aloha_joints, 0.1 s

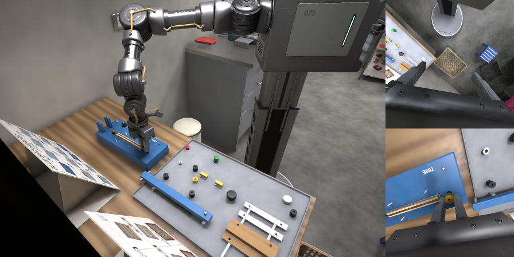R joints 68 90 -102 98 -55 -4 136, 288 -635 90, 1 0 -100, 64 77 0, 21. L joints 136 20 -88 140 -64 41 -140, 296 113 466, 0 0 -100, 0 100 0, 110. Torso joints 891. Camera 922 -393 714, -77 -5 -64, -5 100 -2
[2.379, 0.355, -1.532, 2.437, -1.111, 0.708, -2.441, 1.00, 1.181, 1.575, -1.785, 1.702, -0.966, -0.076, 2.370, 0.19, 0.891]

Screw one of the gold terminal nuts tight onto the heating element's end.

[2.380, 0.355, -1.532, 2.437, -1.110, 0.709, -2.441, 1.00, 1.156, 1.577, -1.766, 1.703, -0.961, -0.078, 2.841, 0.28, 0.891]
